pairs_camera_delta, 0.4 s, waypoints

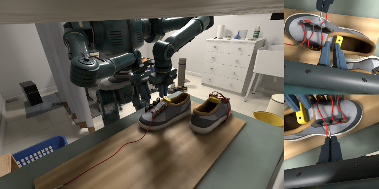R 29 9 718, 33 94 3, -86 32 -41, 2. L 95 -2 654, 9 75 65, 82 -43 38, 9. Base. Camera 447, -6 -89 -45

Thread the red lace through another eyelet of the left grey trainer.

R: position x=+25 y=+2 z=+13 rotation rx=-2.9 ry=+0.6 rz=-1.6 grip=-2 | L: position x=-7 y=+10 z=+11 grip=+1 | base forward=+0 left=+0 turn_left=+0.0
